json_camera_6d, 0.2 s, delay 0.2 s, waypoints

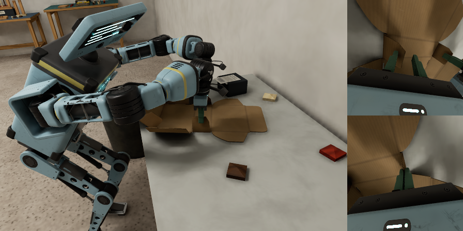R 109 15 999, 6 85 53, -15 53 -84, 2. L 142 -91 1164, 1 99 11, -16 11 -98, 38. Base. Camera 1396, -7 -86 -51
{"right": {"position": [0.109, 0.015, 0.999], "rotation": [0.987, 0.024, -0.159, -0.148, 0.530, -0.835], "gripper": 0.002}, "left": {"position": [0.142, -0.091, 1.164], "rotation": [0.986, 0.011, -0.164, -0.164, 0.110, -0.980], "gripper": 0.038}, "base": [0.000, 0.000, 0.000]}

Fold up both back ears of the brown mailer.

{"right": {"position": [0.109, 0.014, 1.000], "rotation": [0.988, 0.023, -0.155, -0.142, 0.544, -0.827], "gripper": 0.038}, "left": {"position": [0.140, -0.050, 1.158], "rotation": [0.986, 0.011, -0.164, -0.164, 0.109, -0.980], "gripper": 0.038}, "base": [0.000, 0.000, 0.000]}
